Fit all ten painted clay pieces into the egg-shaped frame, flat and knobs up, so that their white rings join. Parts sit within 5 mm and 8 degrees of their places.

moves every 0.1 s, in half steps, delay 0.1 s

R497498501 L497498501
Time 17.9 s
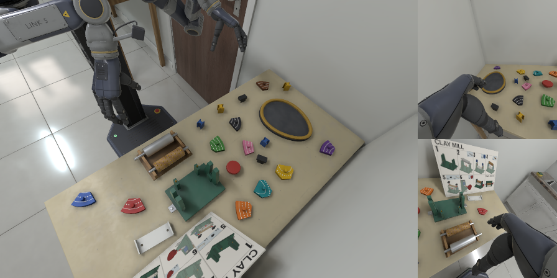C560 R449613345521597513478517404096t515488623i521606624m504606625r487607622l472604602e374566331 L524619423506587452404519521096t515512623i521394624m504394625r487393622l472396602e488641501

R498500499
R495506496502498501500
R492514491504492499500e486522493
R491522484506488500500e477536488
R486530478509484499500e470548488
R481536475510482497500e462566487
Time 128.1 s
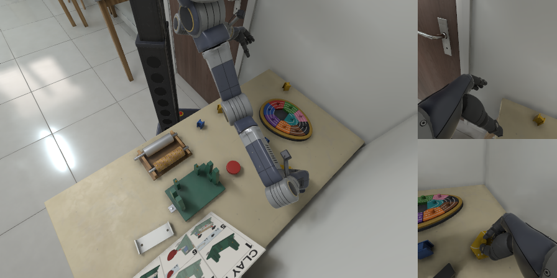C560 R584672318498584554600500503004t515531625i516557627m506543574r490540566l479539559e530629357 L556642461570569481474500403096t515512623i521394624m504394625r487393622l472396602e475643502

Ri501496498m500500497r500501498l500500498
Ri500498499
Ri500499499m500500498r500501498
R499496502
R501484504500502500500
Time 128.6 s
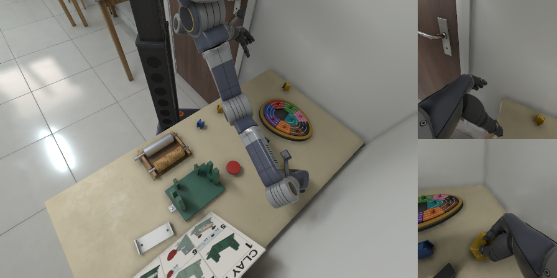C560 R584672318498584554600500503005t515529625i516553626m506543571r490541563l478539557e530629357 L556642461570569481474500403096t515512623i521394624m504394625r487393622l472396602e475643502

R504468506501506498500
R519454517501516498500
R536446529500526500500
R543454536500532500500
R544470538500534500500
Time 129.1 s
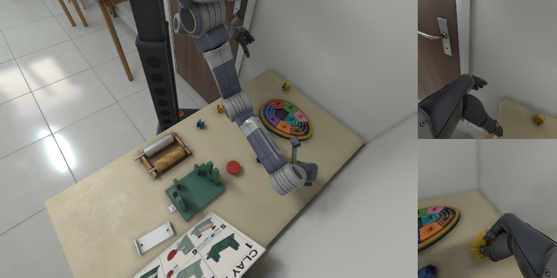C560 R590662322507584554599500488005t515528625i516553626m506543571r490541563l478539557e531632363 L556642461570569481474500403096t515512623i521394624m504394625r487393622l472396602e475643502

R541480540500536500500
R537486540500536500500
R533490541500536500500
R530494542501536498500
R526494543501536498500
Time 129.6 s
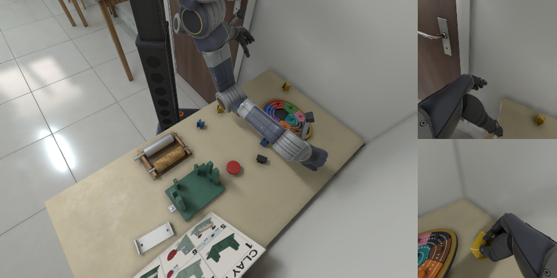C560 R602658333524584548589500455005t515528625i516553626m506543571r490541563l478539557e528640379 L556642461570569481474500403096t515512623i521394624m504394625r487393622l472396602e475643502

R521496543500536500500
R519496544500536500500
R516498546500538500500
R512498546500538500500
R508498545500536500500
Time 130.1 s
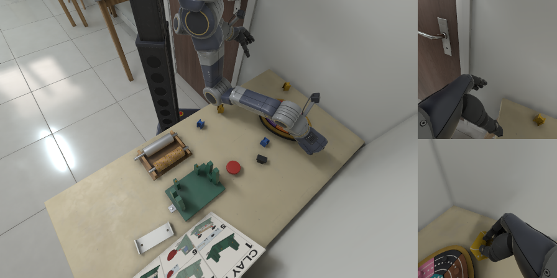C560 R608658345540584536567500426005t515528625i516553626m506543571r490541563l478539557e516645391 L556642461570569481474500403096t515512623i521394624m504394625r487393622l472396602e475643502

R503498546501536498500
R501498547501536498500
R496500547502536501500t501506499i500500499l501500499
R495500547502536501500
R490500547500538500500
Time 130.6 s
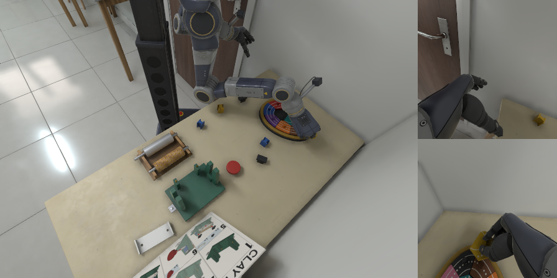C560 R609658357550584521538500408005t515528625i516553626m506543571r490541563l479539557e505647395 L556642461570569481474500403096t515512623i521394624m504394625r487393622l472396602e475643502

R486498548500538500500
R482500547500536500500
R479502548500536500500
R475504548502536501500
R472504550502536501500
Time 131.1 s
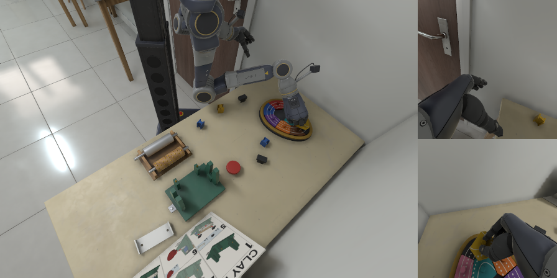C560 R604658370555584502504500400005t515528625i516553626m506543571r490541563l479539556e502647396 L556642461570569481474500403096t515512623i521394624m504394625r487393622l472396602e475643502

R469506548500538500500
R464508549500538500500
R462510548501534503500
R462514544501532503500
R467518535502528501500
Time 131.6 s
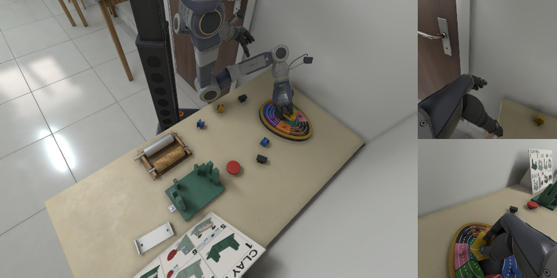C560 R595660382553583483470500404005t515528625i516553626m506543571r490541563l479539556e506646398 L556642461570569481474500403096t515512623i521394624m504394625r487393622l472396602e475643502

R473520529502520501500
R483520518501512503500
R491518508501506503500
R495510502
hold
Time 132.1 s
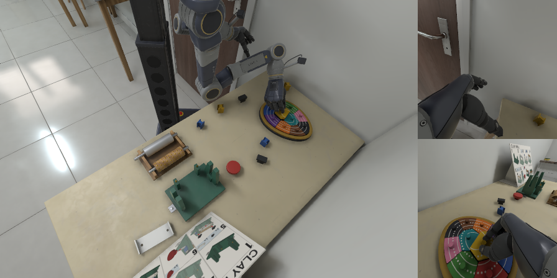C560 R590665387549584477457500410005t515528625i516553626m506543571r490541563l479539556e507646399 L556642461570569481474500403096t515512623i521394624m504394625r487393622l472396602e475643502

hold
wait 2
R500500500
R499500497
hold
hold
